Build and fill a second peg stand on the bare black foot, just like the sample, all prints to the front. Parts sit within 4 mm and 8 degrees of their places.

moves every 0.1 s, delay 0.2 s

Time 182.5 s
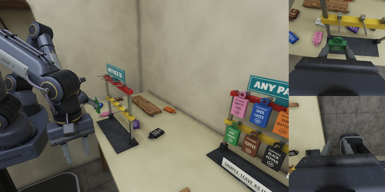C522 R445586339500600500415500447040e380486355 L422599461560571537553500415050e356494474

L501500502
L506501505
L510502507
L512501508500499499500
L511501509
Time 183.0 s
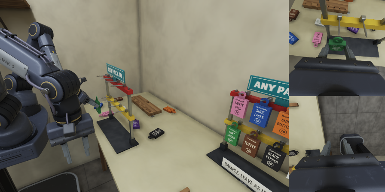C522 R445586339500600500415500447040e380486355 L425600463560571537553500415050e358495475

L512500509
L511500508
L510501508
L508502507
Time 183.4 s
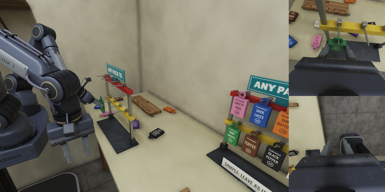C522 R445586339500600500415500447040e380486355 L430600466560570538554499416050e360497477

L506502505
L503502503
hold
hold
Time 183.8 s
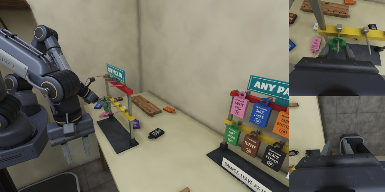C522 R445586339500600500415500447040e380486355 L433602468560570538554500416050e361499477

hold
L498499500500500500510
hold
L499499500
hold
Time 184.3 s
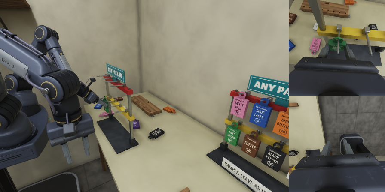C522 R445586339500600500415500447040e380486355 L433602468560570538554500416060e361499477

hold
hold
L489496494
L478495488500501500500
L472498488500503502500
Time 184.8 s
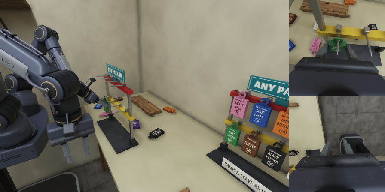C522 R445586339500600500415500447040e380486355 L432601467560570538554500416060e361498477

L471506494500505505516
L474518510499507508500
L478528525498508510500
L483530535498507509500
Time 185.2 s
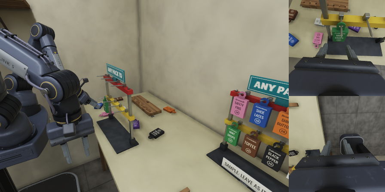C522 R445586339500600500415500447040e380486355 L420604466558575533547503412063e357496479

L486528539498506508500
L492524543497503507500
L499519545496501506500
L510515544496499504500
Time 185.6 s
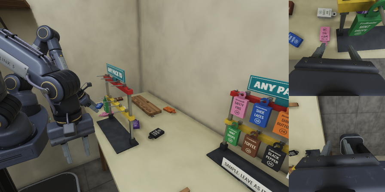C522 R445586339500600500415500447040e380486355 L416618485549583526539505408076e358499491

L517513540496497502500
L517514529496496501500e511513508
L513515517497496500500
L507509507498498500500
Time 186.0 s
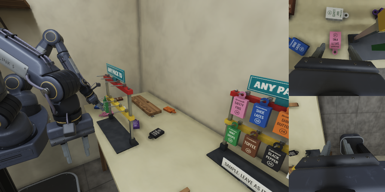C522 R445586340500600500415500447040e380486355 L423624500545586522543501410076e360504498

hold
hold
hold
hold
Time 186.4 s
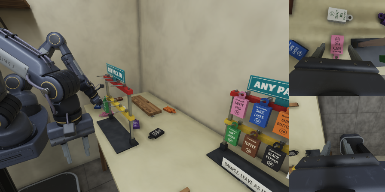C522 R445586339500600500415500447040e380486355 L424626501545587522544500410076e362506499

hold
hold
L499499499
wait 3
L499510500
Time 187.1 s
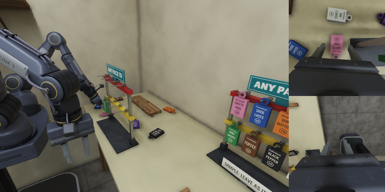C522 R445586339500600500415500447040e380486355 L424626500545587522544500410076e362506499

L500521500500499500500
L500524500
L499521500
L498512500
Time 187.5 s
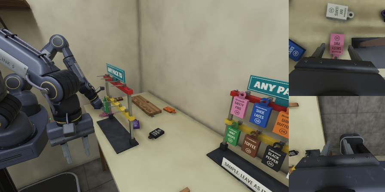C522 R445586340500600500415500447040e380486355 L424633500545587522544500410076e366512502

hold
hold
L499499500500500500471
hold
hold
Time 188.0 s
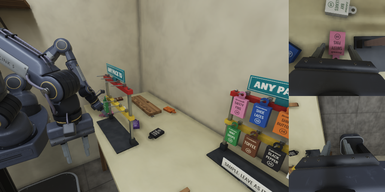C522 R445586339500600500415500447040e380486355 L424636500545587522544500410076e367515504

hold
hold
L499500500
hold
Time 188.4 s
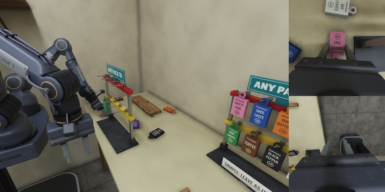C522 R445586339500600500415500447040e380486355 L424636500545587522544500410051e367515504

L499500500500500499495
hold
hold
L499490500500501500500
L499481501502502501500e494482484
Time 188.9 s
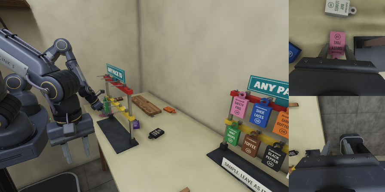C522 R445586339500600500415500447040e380486355 L424636500545586522544500410050e367516504

L497479502507505503500
L495483503511508505500
L494485504513509506500
L493485504514510506500
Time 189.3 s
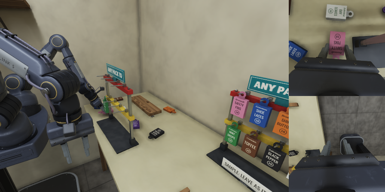C522 R445586339500600500415500447040e380486355 L423628501543586529536513407050e365508496

L492486505514510507500
L491486505514511507500
L491486505514511507500
L491486505513510508500
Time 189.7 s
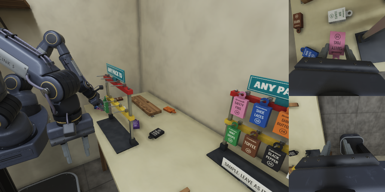C522 R445586339500600500415500447040e380486355 L420622503540582540518535408050e364503488

L491486504513510508500
L491486503514511508500
L491487503513511508500
L492486503513511508500
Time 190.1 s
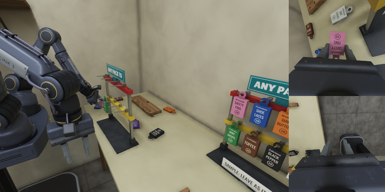C522 R445586339500600500415500447040e380486355 L417617504538579549501552415050e362500482

L492486502513511508500
L492486501512511508500
L493486501512511509500
L494485500512511509500
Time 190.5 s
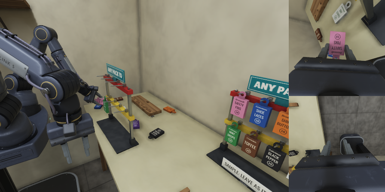C522 R445586339500600500415500447040e380486355 L414610505538572558477568430050e359497477

L494485499512511509500
L495485498512511509500
L495485498512511509500
L495485497512511509500
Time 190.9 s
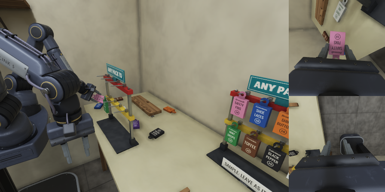C522 R445586339500600500415500447040e380486355 L412605505539567563459574446050e356494473

L496485496511511509500e492494488
L498485495511512509500
L498484494511512509500
L498485494511512509500
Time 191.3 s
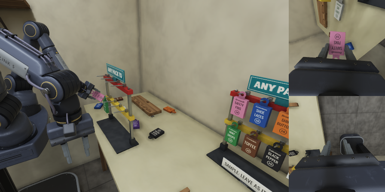C522 R445586339500600500415500447040e380486355 L411597503542560568439574472050e353492469

L499485492510512509500
L500485491510512509500
L500485490510512509500
L501485490510512509500
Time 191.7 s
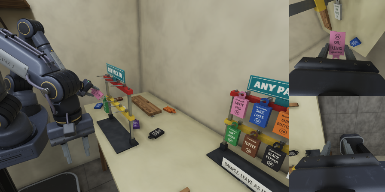C522 R445586339500600500415500447040e380486355 L411591499547556569426567496050e348489467

L501485489510512509500
L501486488510512509500
L502485487510513509500
L503485486510513509500
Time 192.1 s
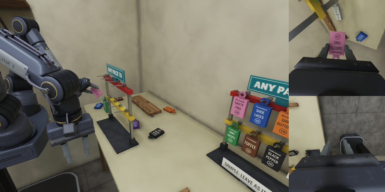C522 R445586339500600500415500447040e380486355 L412585494552552568419555520050e344487465

L503486485510513509500
L503486484509513508500
L503485482509514508500
L503485481509514508500
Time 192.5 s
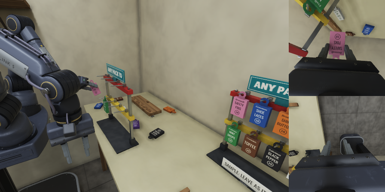C522 R445586339500600500415500447040e380486355 L413579486559549564419539544050e339485464

L504485479509514508500
L505485478509514508500
L505484475509514508500
L506484473508515508500
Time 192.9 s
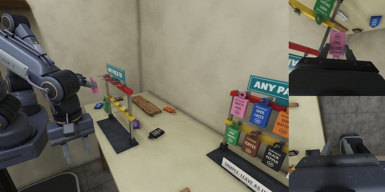C522 R445586339500600500415500447040e380486355 L416572477566548558427522565050e333483464

L507483471508515508500
L508484470508514508500
L511488475507513506500
L512493483505510504500
